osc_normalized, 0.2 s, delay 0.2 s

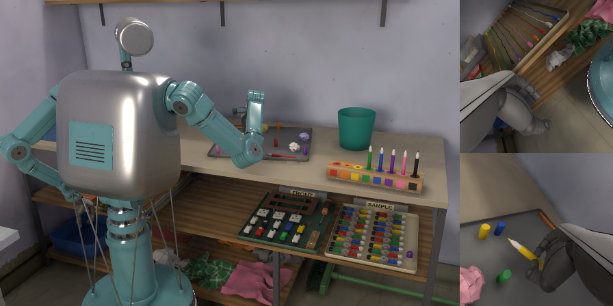R 538 -277 802, -4 6 -100, 86 50 0, 0, tips 18 35 106, 19 55 108, 7 44 63. L 111 323 478, -26 0 -97, -97 0 26, 46, tips 15 -16 124, 21 -77 125, 4 -77 125. Base. Camera -1123 -945 1456, 84 38 -38, 40 -92 -4

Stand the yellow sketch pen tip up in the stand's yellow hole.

[-0.127, -0.139, 0.040, 0.105, 0.038, -0.198, 1.00, 0.000, 0.000, 0.000, 0.000, 0.000, 0.000, 0.000, 0.000, 0.000, 0.000, 0.000, 0.000, 0.000, 0.000, 0.000, 0.03, 0.000, 0.000, 0.000, 0.000, 0.000, 0.000, 0.000, 0.000, 0.000, 0.000, 0.000, 0.000]
